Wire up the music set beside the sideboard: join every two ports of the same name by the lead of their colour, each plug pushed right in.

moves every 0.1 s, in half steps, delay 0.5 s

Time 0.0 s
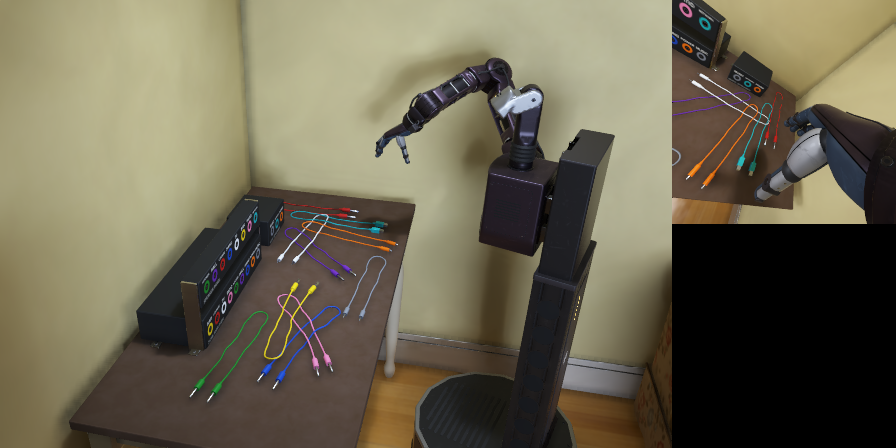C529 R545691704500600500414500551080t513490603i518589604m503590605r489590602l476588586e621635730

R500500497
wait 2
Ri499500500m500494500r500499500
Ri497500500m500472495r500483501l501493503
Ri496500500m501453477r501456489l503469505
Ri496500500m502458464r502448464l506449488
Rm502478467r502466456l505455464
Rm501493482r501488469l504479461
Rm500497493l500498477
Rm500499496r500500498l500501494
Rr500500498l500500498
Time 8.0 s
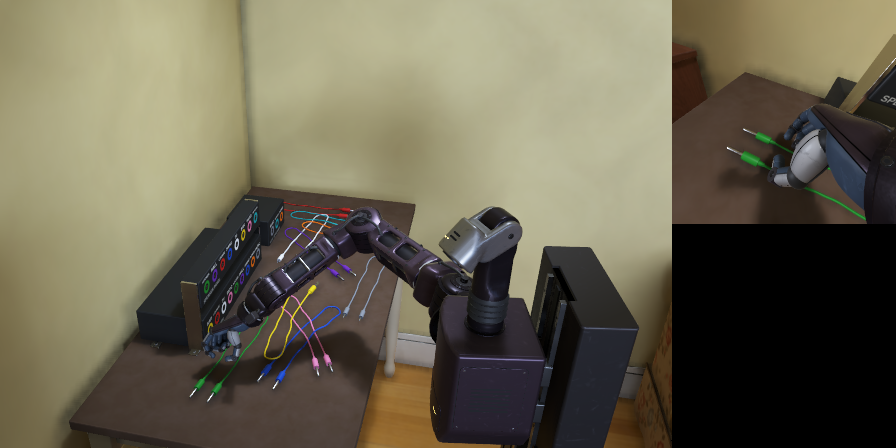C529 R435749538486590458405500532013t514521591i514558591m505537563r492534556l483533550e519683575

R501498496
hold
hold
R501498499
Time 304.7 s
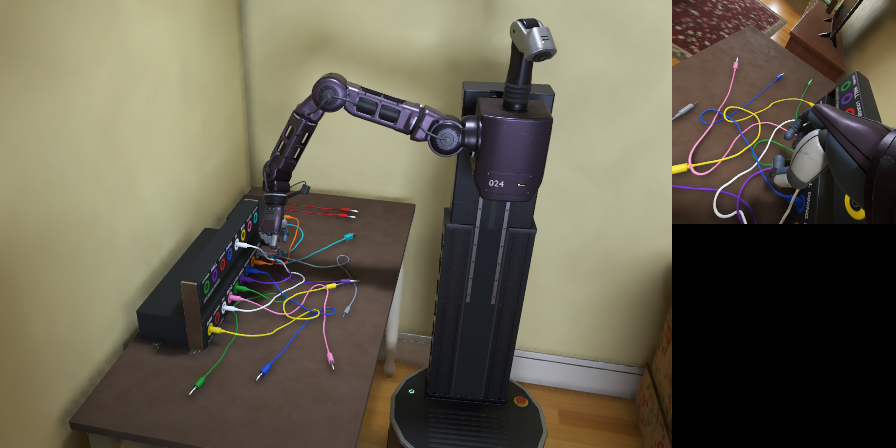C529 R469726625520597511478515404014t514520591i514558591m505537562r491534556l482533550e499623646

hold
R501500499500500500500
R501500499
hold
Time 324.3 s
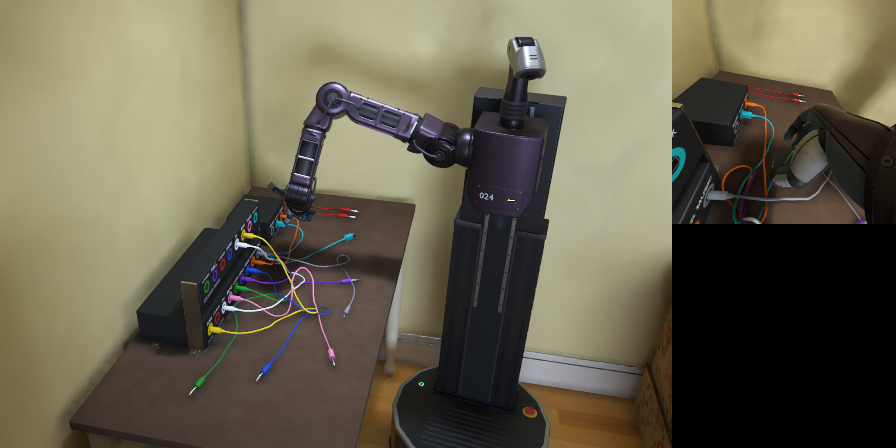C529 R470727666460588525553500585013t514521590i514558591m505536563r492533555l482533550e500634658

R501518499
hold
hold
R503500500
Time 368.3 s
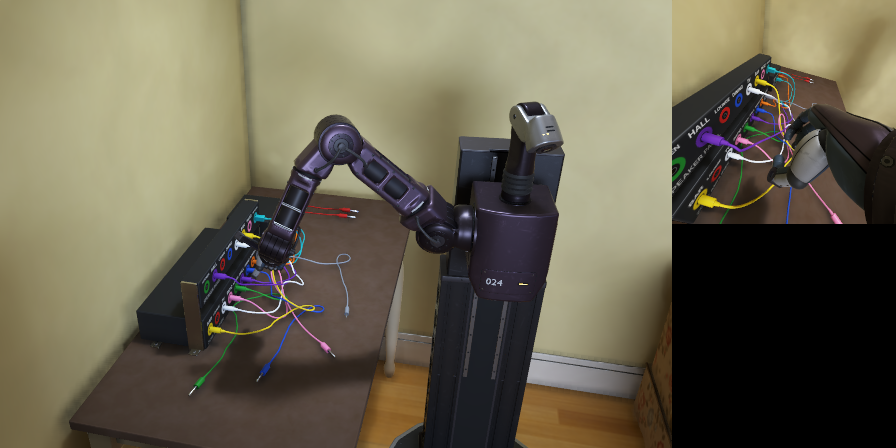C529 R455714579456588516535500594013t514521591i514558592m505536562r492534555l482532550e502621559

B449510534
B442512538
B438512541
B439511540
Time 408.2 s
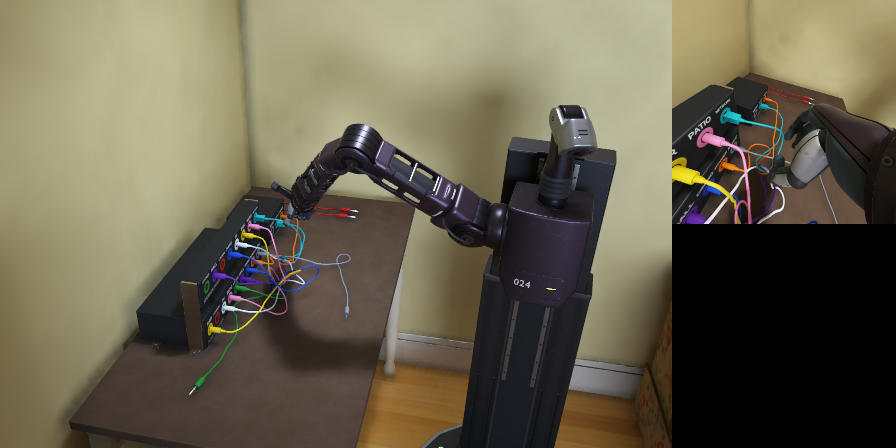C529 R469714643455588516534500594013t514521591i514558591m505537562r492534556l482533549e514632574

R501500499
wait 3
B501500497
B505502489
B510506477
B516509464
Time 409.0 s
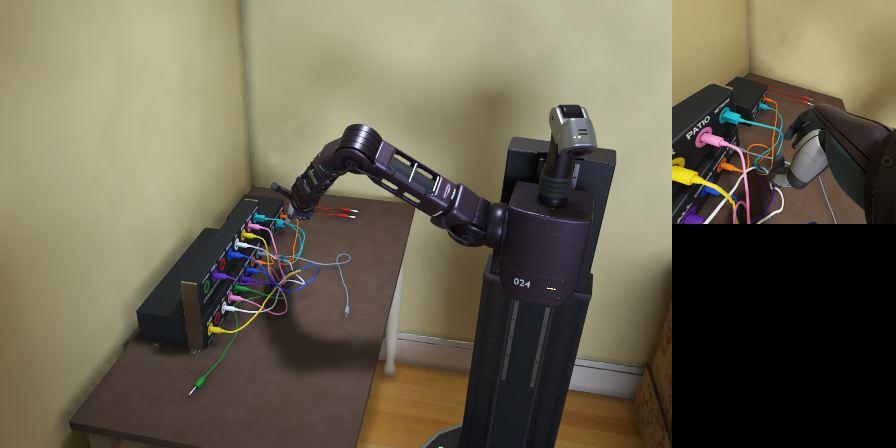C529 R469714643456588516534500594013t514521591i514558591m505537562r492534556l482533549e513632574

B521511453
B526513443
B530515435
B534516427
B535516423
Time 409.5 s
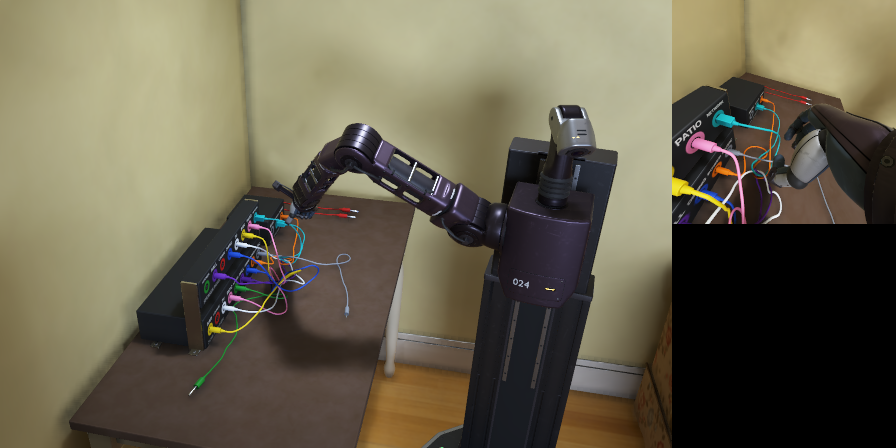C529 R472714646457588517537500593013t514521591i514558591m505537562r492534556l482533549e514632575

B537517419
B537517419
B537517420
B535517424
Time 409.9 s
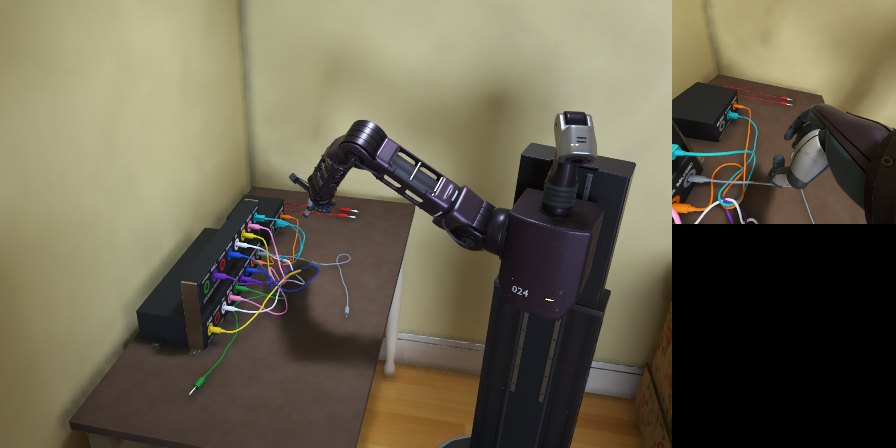C529 R486714657460588524551500586013t514521591i514558591m505537562r492534556l482533549e516632581

B532516428
B529514436
B525512445
B520510455
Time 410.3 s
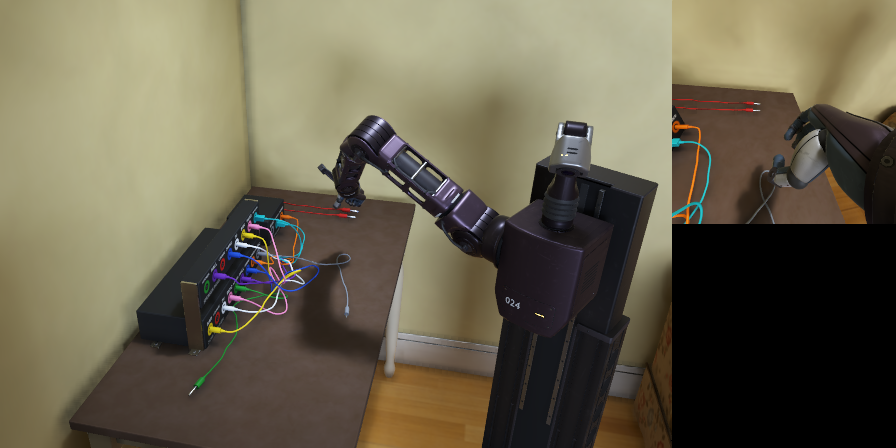C529 R510714669466588533569500572013t514521591i514558591m505537562r492534556l482533549e522632588

B515508466
B510505478
hold
hold
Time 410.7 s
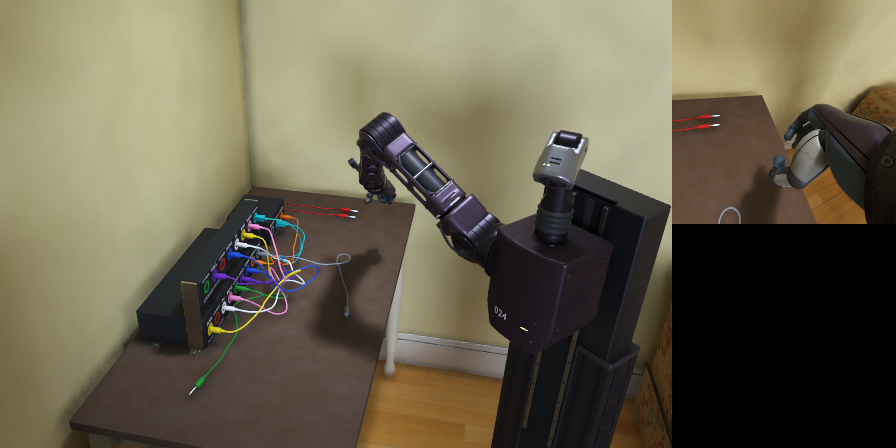C529 R533714675474588539583500556013t514521591i514558591m505537562r492534556l482533549e528632593

hold
hold
hold
R500498497
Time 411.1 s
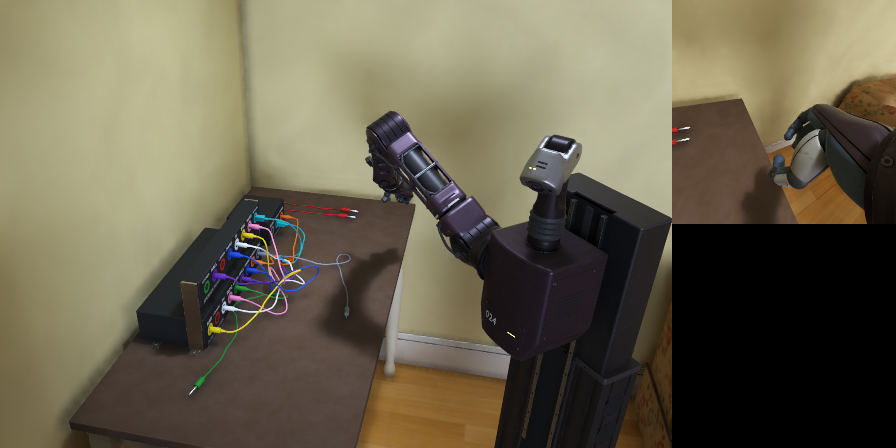C529 R545714676478588541588500547013t514521591i514558591m505537562r492534556l482533549e532632596

hold
hold
R500500497500498500500
R496506496496490499500
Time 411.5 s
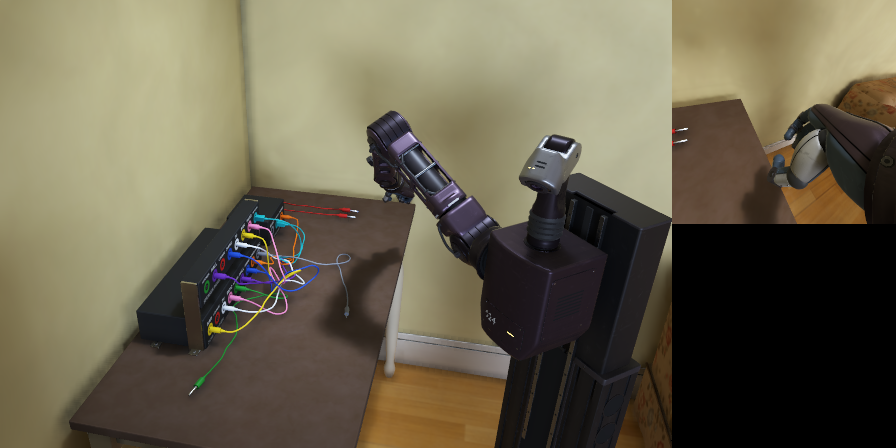C529 R546714677478588541588500547013t514521591i514558591m505537562r492534556l482533549e532632596

R490518493489476494500
R483536489479458490500
R475552480472440489500
R465566467466420489500
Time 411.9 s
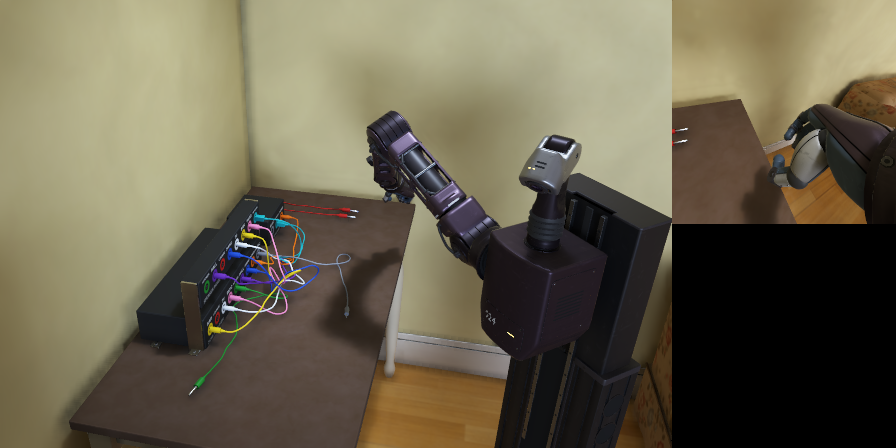C529 R546714677478588542588500547013t514521591i514558591m505537562r492534556l482533549e532632596

R455576449462404490500
R444582429462388493500
R434582411467374498500e568524554
R430578392473366507500e556536548
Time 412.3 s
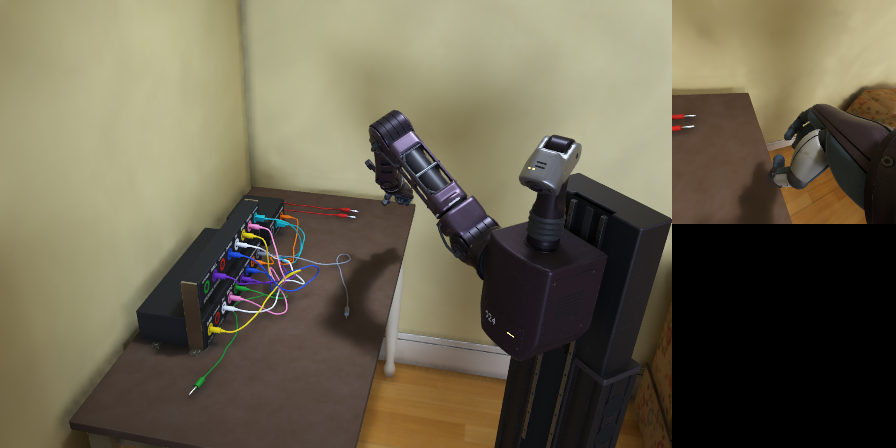C529 R544718676476592532581501559013t514521591i514558591m505537562r492534556l482533549e534632598

R427568375480364514500e552544547
R429556365486366523500e552548544
R434540365491372531500e539550537
R443526371496384535500e530550530
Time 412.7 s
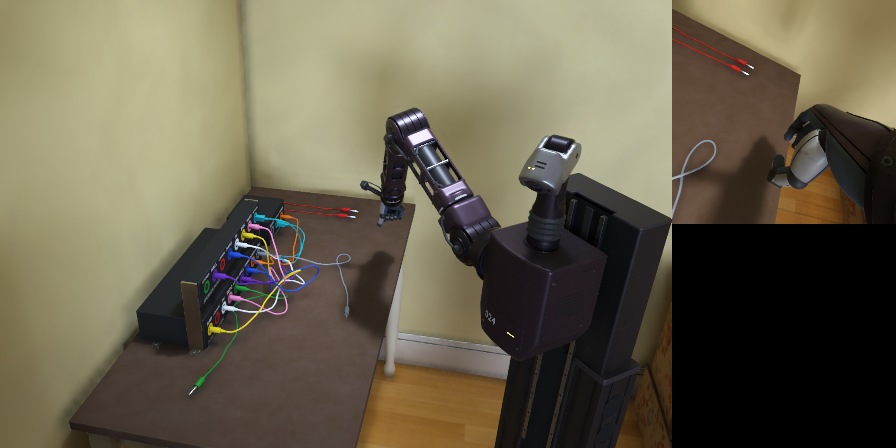C529 R535732666475597492533516593013t514521591i514558591m505537562r492534556l482533549e545633606

R453512387500400537500e520544523
R464504404503420534500e511538517
R475500426503440528500e507530513
R483500452501462521500
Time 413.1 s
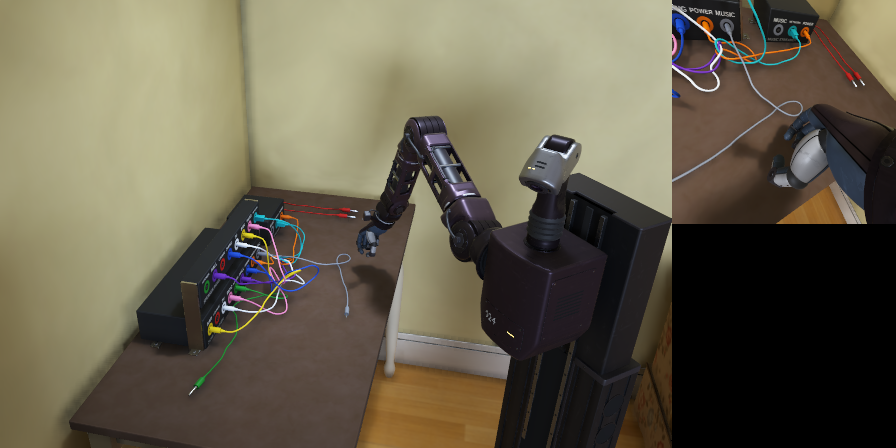C529 R522745643491592462446528580013t514521591i514558591m505537562r492534556l482533549e556640615

R493498479500482511500
hold
R500500497
R500500497
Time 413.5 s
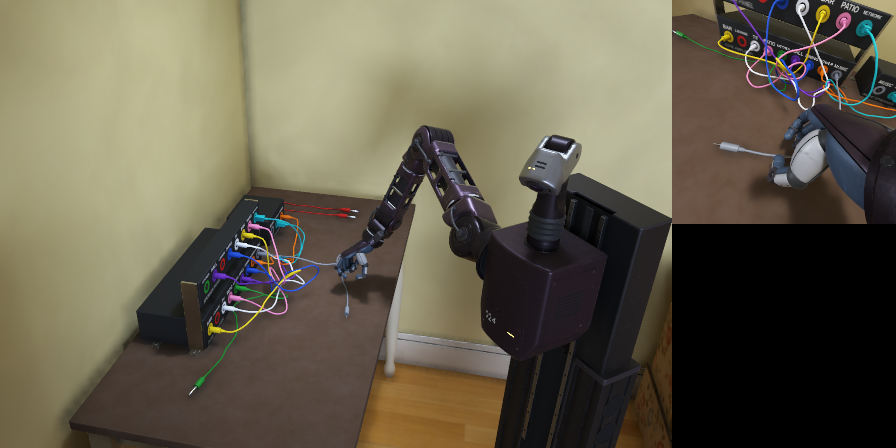C529 R512749621498591458404509525013t514521591i514558591m505537562r492534556l482533549e561649620

hold
hold
hold
hold
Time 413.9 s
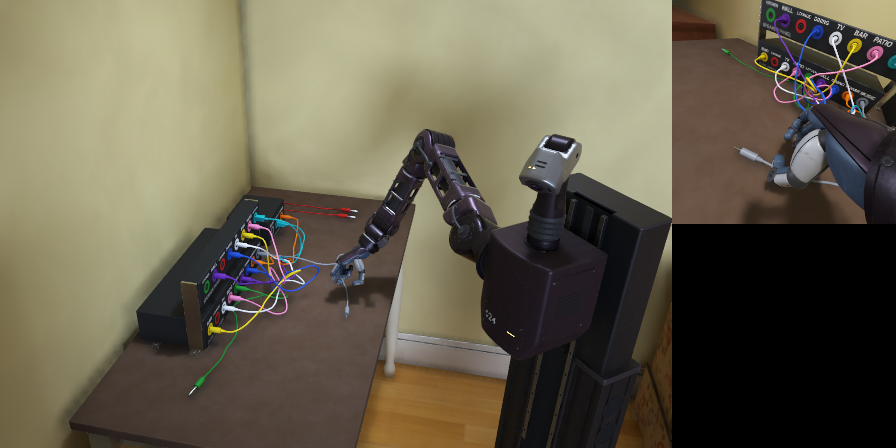C529 R510749614497591458400500507013t514521591i514558591m505537562r492534556l482533549e562651621

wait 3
R499510484
R497522469
R497534455501498499500
R496540450
R497544460
R499544473
R499540487
R499532493
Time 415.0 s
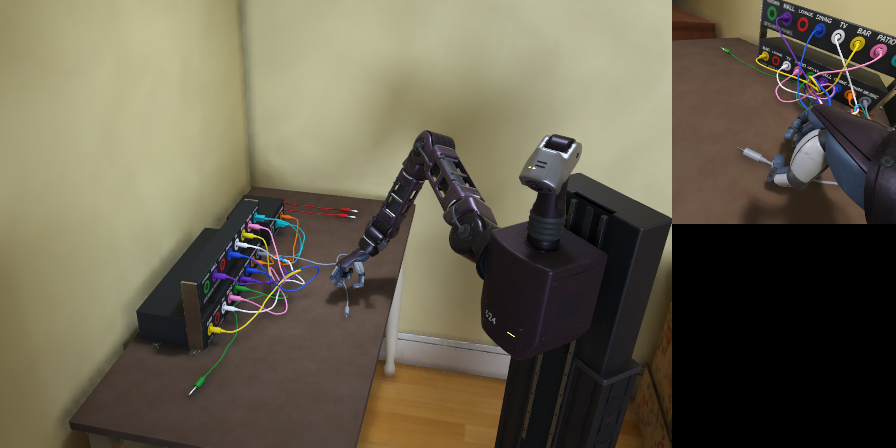C529 R510751612497590458400500508013t514521591i514558591m505537562r492534556l482533549e562653622

R499520496
hold
hold
hold
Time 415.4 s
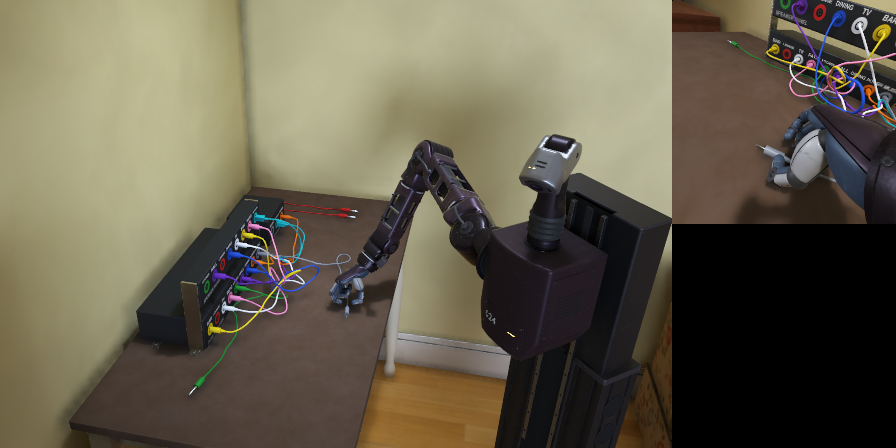C529 R509759605498591458400500507013t514521591i514558591m505537562r492534556l482533549e562660623

hold
R501500499t500505500i500496501l501499501
hold
Ri500495500
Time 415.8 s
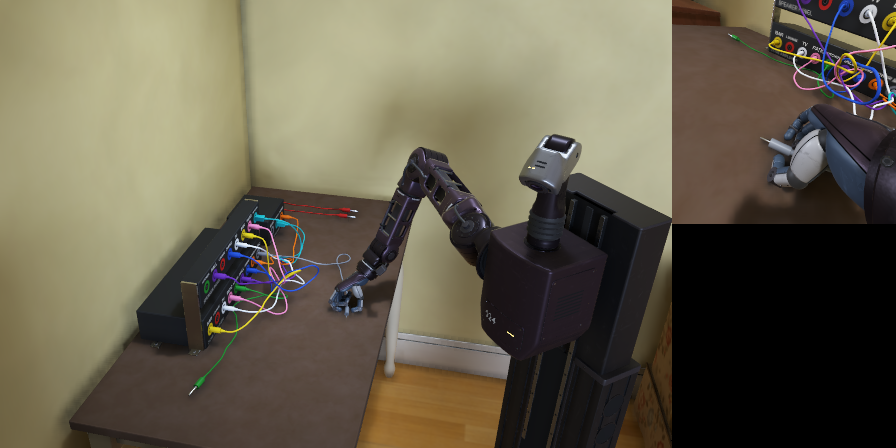C529 R509764604497591458400500507013t514521591i514558591m505537562r492534556l482533549e559664624

Ri500495500
Rt500501500i501495500
Rt500497500
R499500499t500501499i500497498r500500499l500500499
Rt501505498i501495497m500500497r500500497l500500498
Rt501508497i501494497
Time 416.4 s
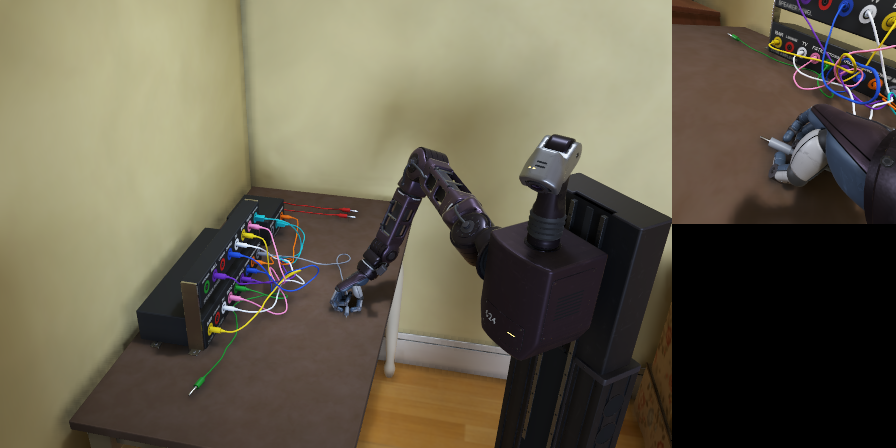C529 R509764604497591458400500507007t514525591i515554592m505537562r492534556l482532550e559664624

R500496497m500500497r500500497l501500498
R500482497i501494498m500500497l501500498
R500466497t500506498r500500498
R500458497t500507498i501493497m500500497r500500498l500500498
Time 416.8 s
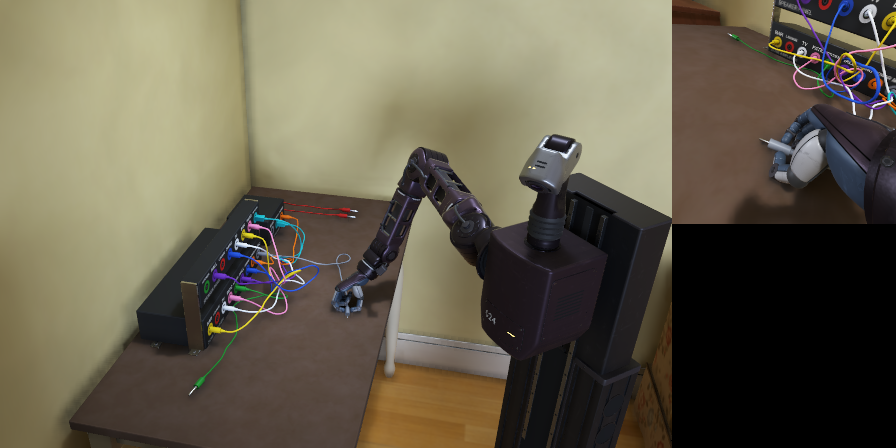C529 R509764604498591458400500507005t514525590i515549591m505537562r492533556l482532550e559664624

R500460497i501492496r500500498l500500498
R500474497t501508497m500500498r500500498
R500488497m500500498r500500498l500501498
Rt502509496i502492496r500501498
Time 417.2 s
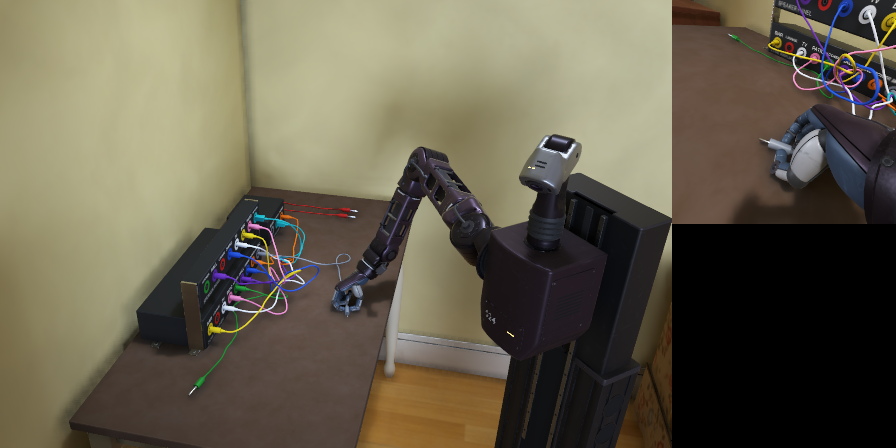C529 R509763605498591458400500507001t515528590i516548591m505537558r492533552l483533547e560663624

Rm500501498
Rl500501499
Ri500491495r500501499
hold
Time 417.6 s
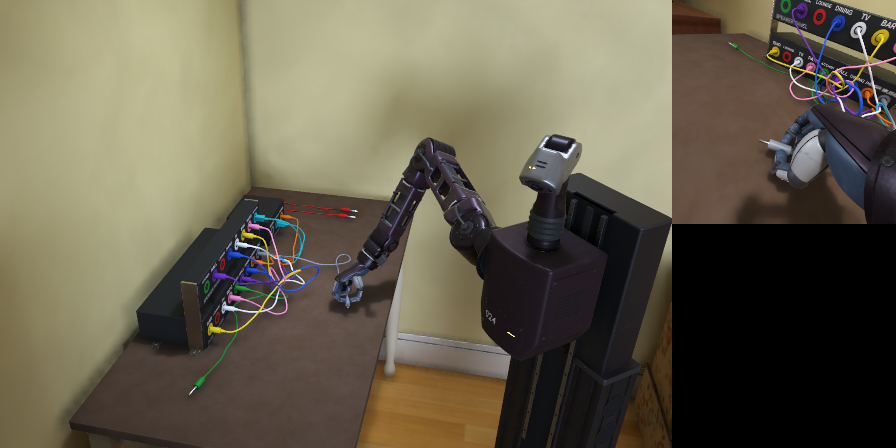C529 R509756604498591458400500507001t514528590i515547591m505537555r492533550l482533545e563658623

Rt501510495l500501499
Rr499501499
R500496497t501512494i502489494
R500482497500502500500t502513493i503488492r500501499
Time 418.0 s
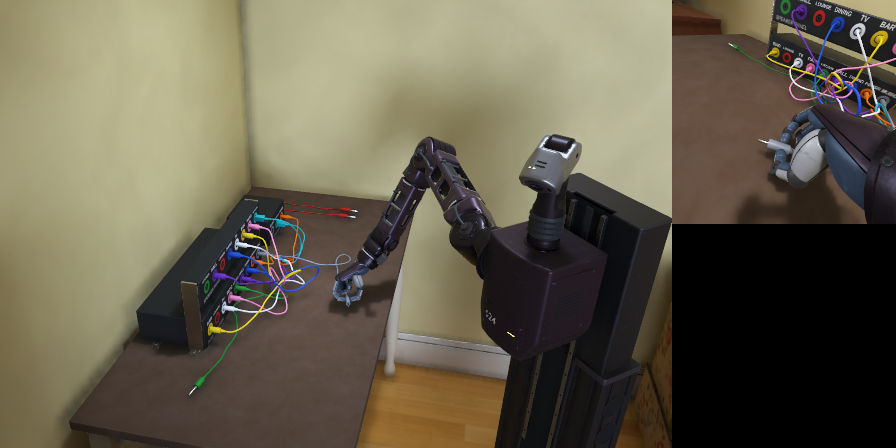C529 R509756605498591458400500507002t515528590i518547591m505538553r492534548l482534543e563657623

R500464497t502514493r500501500
R501456496
R501460496500500503500i503488493
R500476497
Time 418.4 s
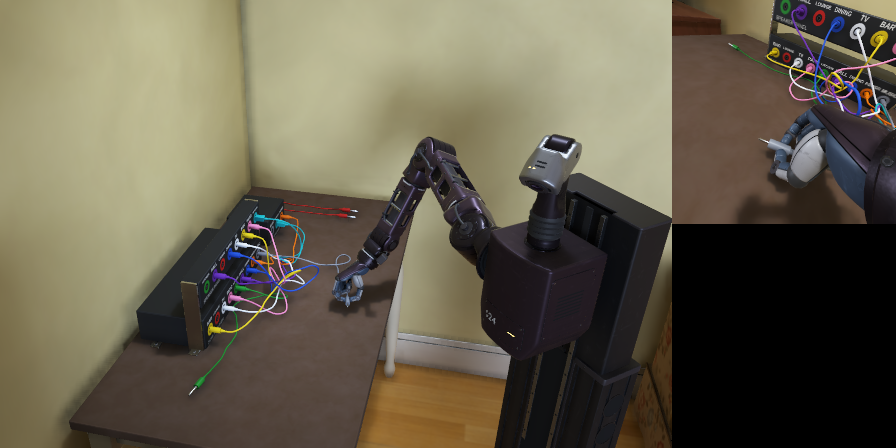C529 R509756605498591458400500507001t515528590i516547591m505538553r492535547l482535542e563657623

hold
Rt502512494
R500500497
Rt501511495i502489494
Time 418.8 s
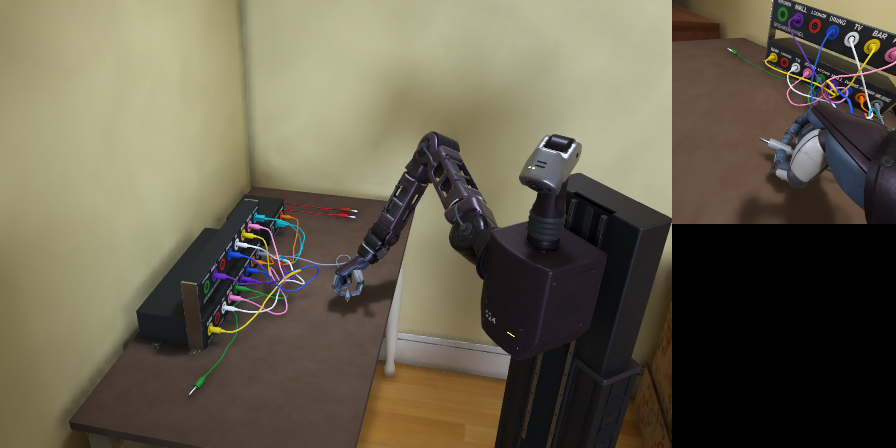C529 R509750604497591458400500508001t515528590i516547591m505538553r492536547l482535542e565653622

hold
Ri502490494 B500499499
Rt501510495 B503492490
Ri501491494 B507480474
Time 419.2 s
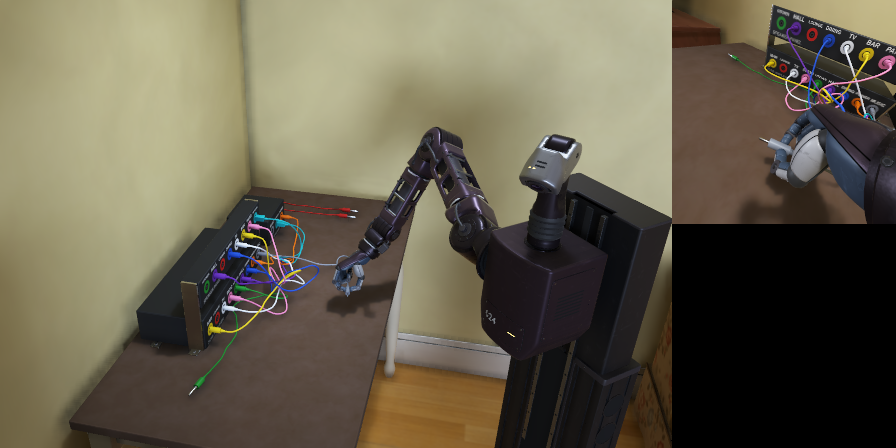C529 R509747604496591458400499508001t515528590i515547592m505538553r491536547l482535542e566651622

Rt501509496i501492495 B511466457
B513456445
B514453442
Rt502509496 B514456445
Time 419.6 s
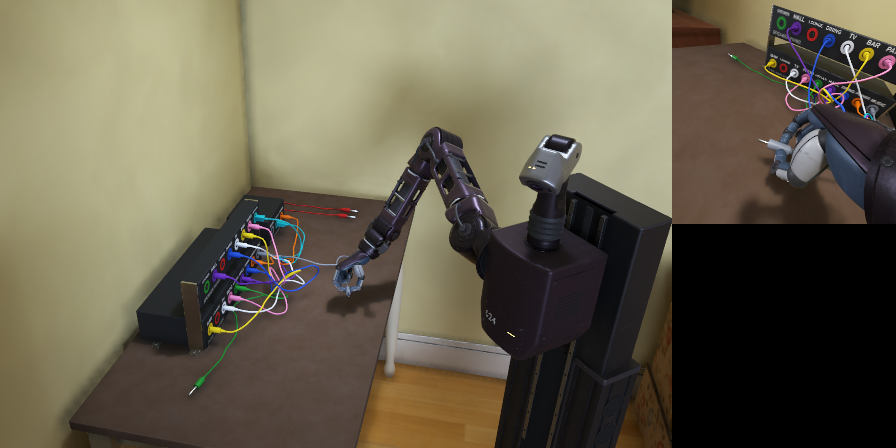C529 R509747604496591458400499508001t514528591i517547592m505538553r491536547l482535542e566651622

B511465456
B507478472
Ri502491495
hold
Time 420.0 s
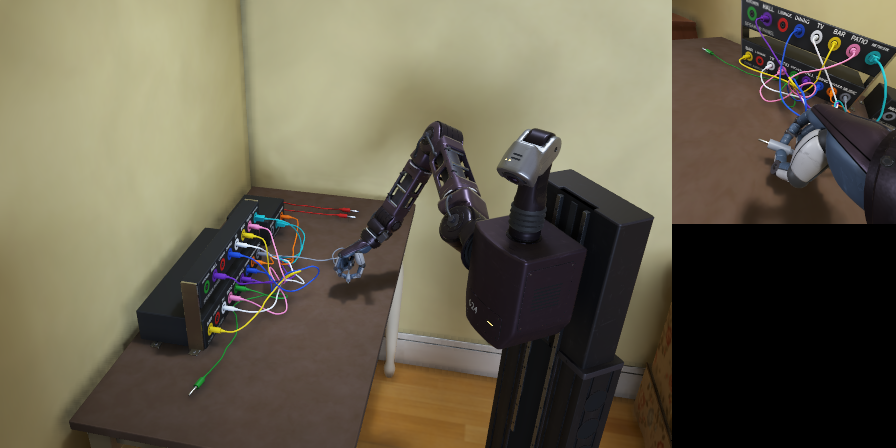C529 R510747624491591459402499519001t514528591i515547592m505538553r491536547l482535542e569651636

hold
R499500499
hold
hold
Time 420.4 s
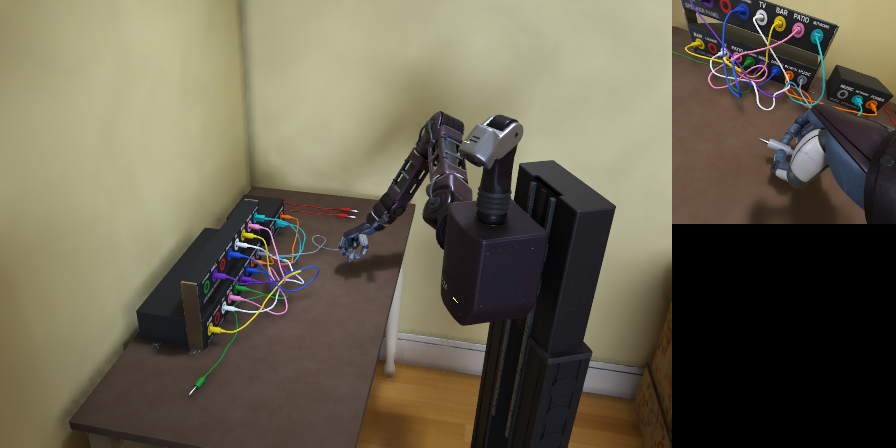C529 R514747649486590460405499531001t515528591i515547592m505538553r491536547l482535542e574650652

hold
hold
R493492504500508500500
R484482515500516500500
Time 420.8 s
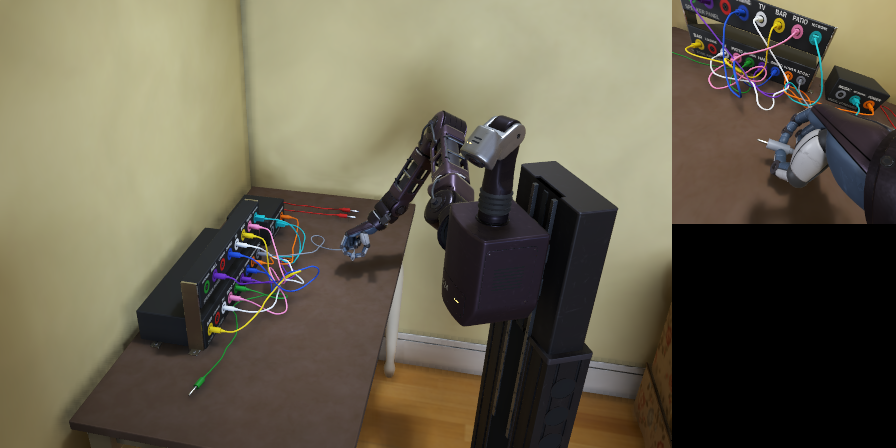C529 R514747648486591460405499531002t515528591i518547592m505538553r491536547l482535542e574650651

R474472528500528500500
R467464535500534500500
R467464535500536500500
R469470531501534499500
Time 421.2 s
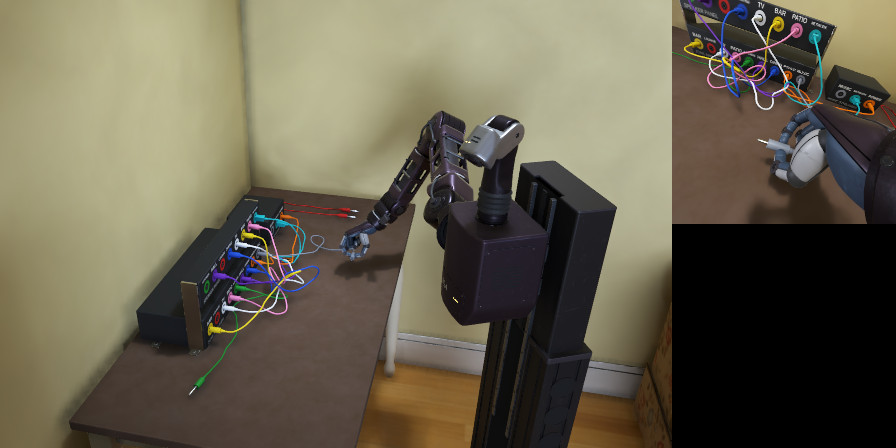C529 R514747648486591460405499531002t515528591i518547592m505538553r491536547l482535542e574650652

R470474530500534500500
R467478535500538500500
R464482538501540499500
R460486539501540499500
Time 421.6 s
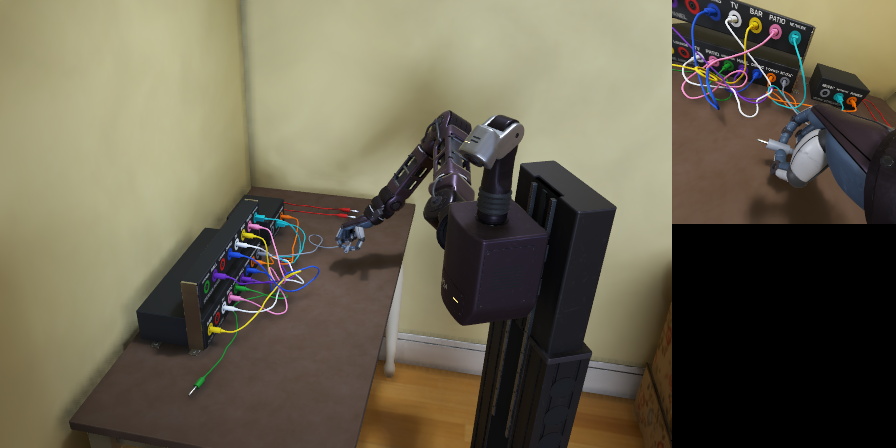C529 R510742653480590462411499546002t515528591i518547592m505538553r491536547l482535542e578650651

R462488541503540500500
R463492539501540501500
R463496539500540500500
R463498539500540500500t503509496
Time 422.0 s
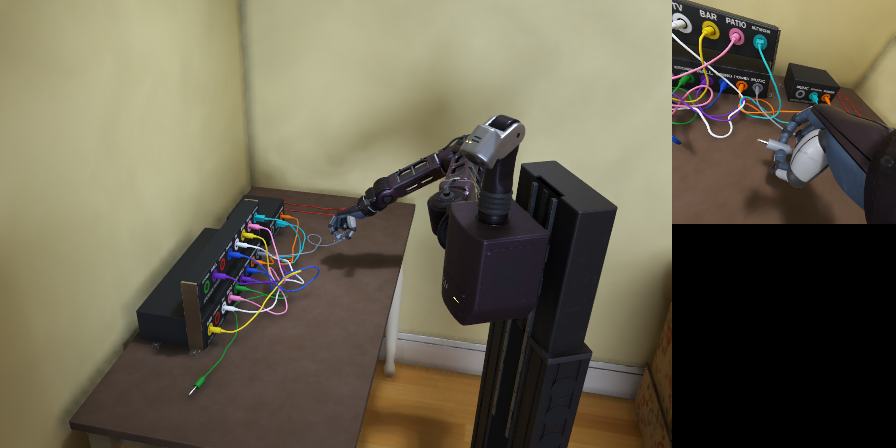C529 R504737660472590468424500566002t515528591i518547592m505538553r491536547l482535542e593667651

R462500538501540499500
R462502538501540499500
R462506538500542500500
R463510539500542500500
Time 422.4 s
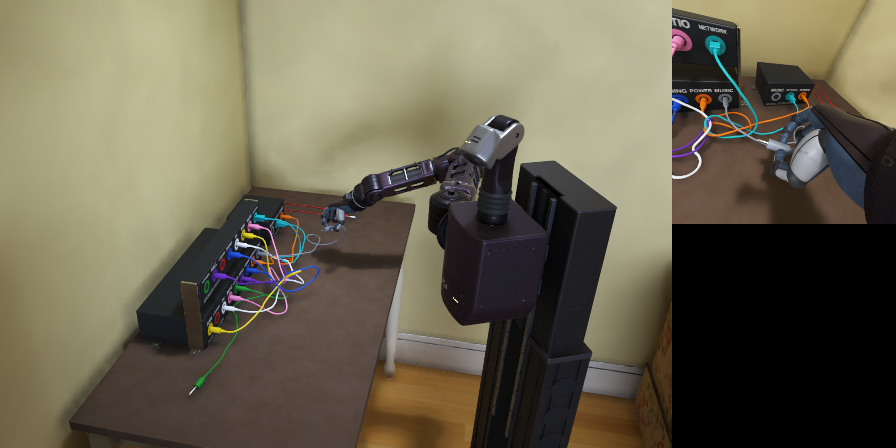C529 R496735669465591477445500583002t515528591i518547592m505538553r491536547l482535542e589676652

R463514537501540501500
R463518537501540499500
R462524538501540499500
R459530538500538500500
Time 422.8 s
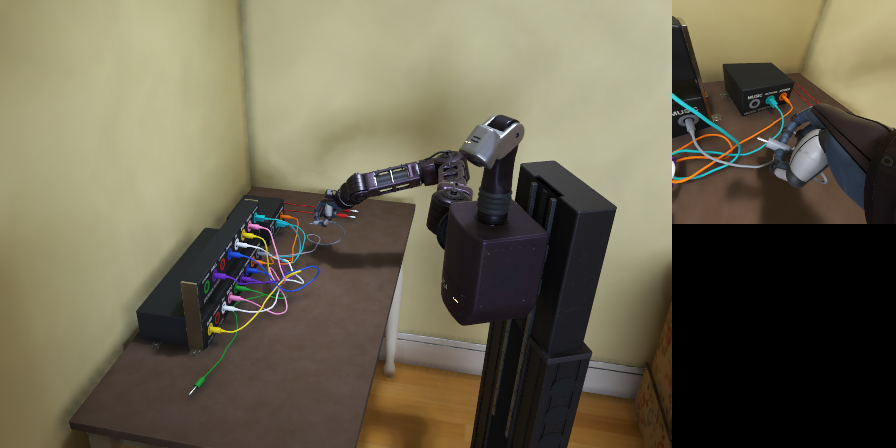C529 R489735677460591487469500595002t516528591i518547592m505538553r491536547l482535542e580679654

R456536535501534501500
R452542531501526499500t502510496i500490494
R449546522501516499500
R449546514e405510464
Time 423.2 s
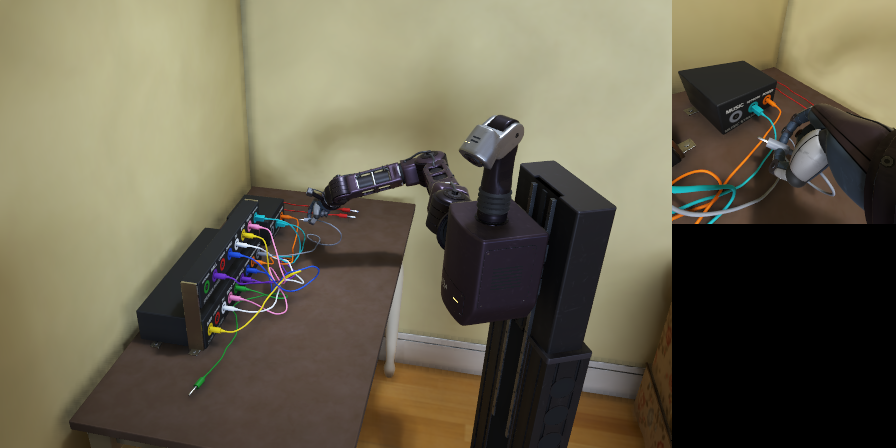C529 R482738685458591498496500600002t516528591i518547592m505538553r491536547l482535542e566679655

R455544508t500510496i502492495e424522466
R466540505
R476526504
R489512500
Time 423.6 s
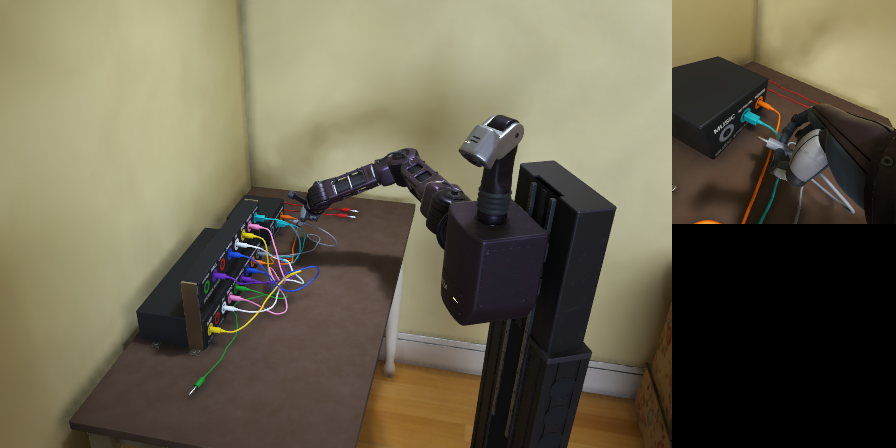C529 R473745693459591508519500598002t517528591i517547592m505538553r491536547l482535542e547677653

hold
hold
hold
hold
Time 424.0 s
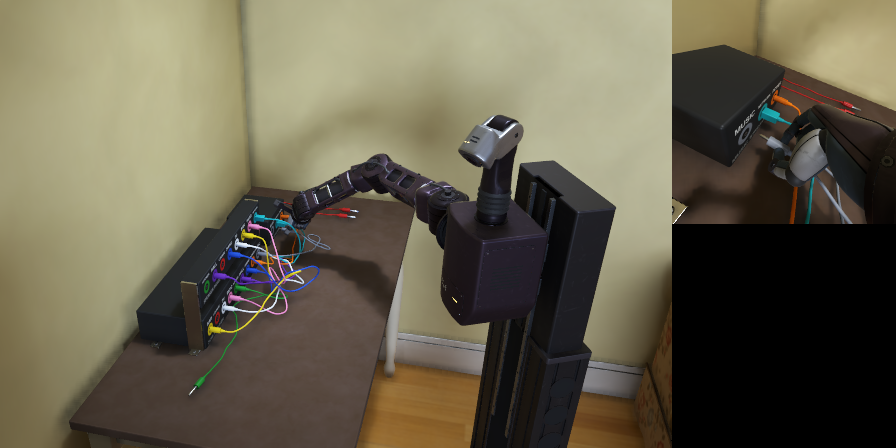C529 R464754696459591509522500598001t517528591i517547592m505538553r491536547l482535542e531680647

hold
hold
Rt500508496i500490494
hold
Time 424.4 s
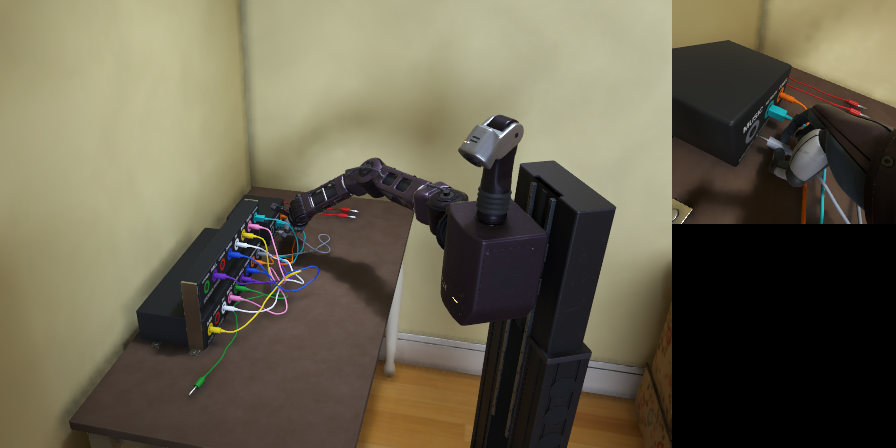C529 R462756696459591509522500598001t517528591i517547592m505538553r491536547l482535542e529682645

R503496497
hold
hold
hold
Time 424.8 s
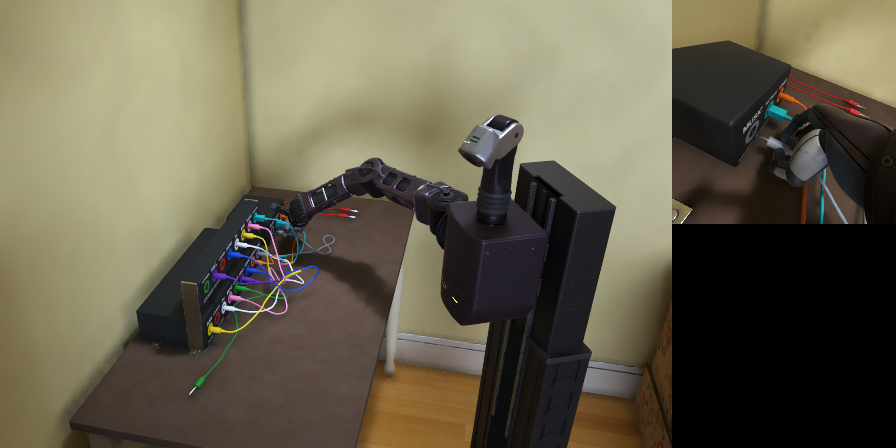C529 R462756696459591509522500598001t517528591i517547592m505538553r491536547l482535542e529682645

hold
Rt503509496
hold
R501498499500502500500
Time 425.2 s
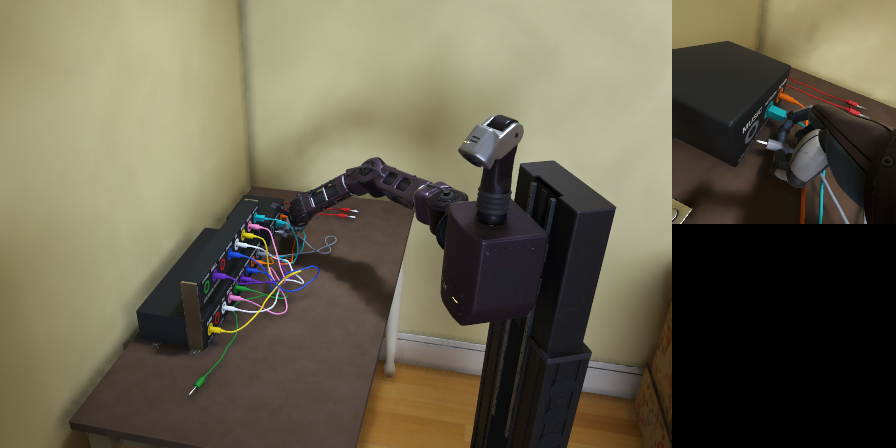C529 R462756696459591509522500598001t515528591i521546592m505538553r491536547l482535542e529681645

R500498497500506500500
R499498499500508500500
R499500499500510497500
R497500500500512497500
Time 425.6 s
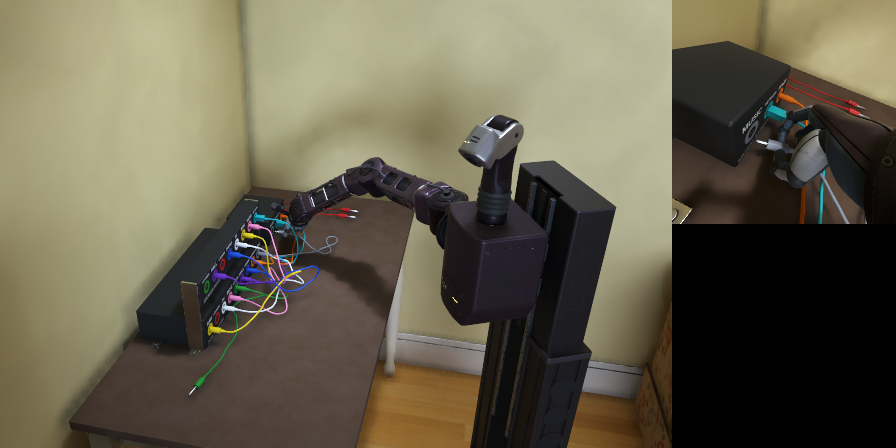C529 R462756696459591509522500598001t516528591i521546592m505538553r491536547l482535542e529681645

R497498500500512497500
R499498499499512499500
R500498500499512499500
R500498500500512497500
